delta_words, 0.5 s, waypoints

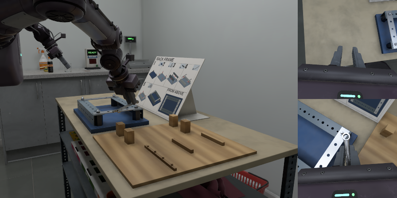R -69 198 919, 26 81 52, 90 0 -44, 12. L -455 94 1371, 55 82 15, 27 0 -96, 24. Base. Camera 309, 0 20 98, 100 1 0

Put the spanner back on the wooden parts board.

R right 57 up 3 near 175 tipaway 1 ccw 33 close 12 L up 1 near 2 tipaway 0 B500500500
